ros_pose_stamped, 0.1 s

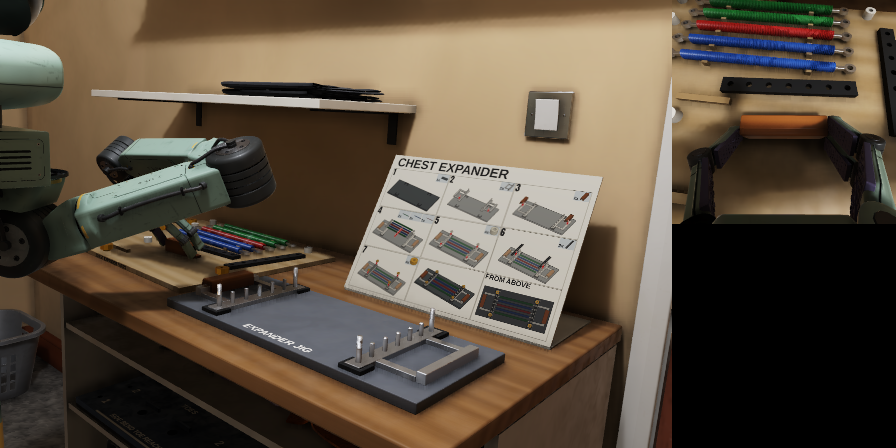R 608 131 36, 59 4 -81, 6 -100 0, 99. Base. Camera -177 -998 354, 75 64 -19, 66 -75 5
pose: {position: {x: 0.6077, y: 0.1314, z: 0.0362}, orientation: {x: -0.950, y: -0.030, z: -0.311, w: 0.011}}
gripper: {position: 0.0994}
base: {forward: 0.0000, left: 0.0000, turn_left: 0.000}

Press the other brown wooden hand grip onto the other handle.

pose: {position: {x: 0.6063, y: 0.1301, z: 0.0412}, orientation: {x: -0.964, y: -0.016, z: -0.267, w: 0.013}}
gripper: {position: 0.0910}
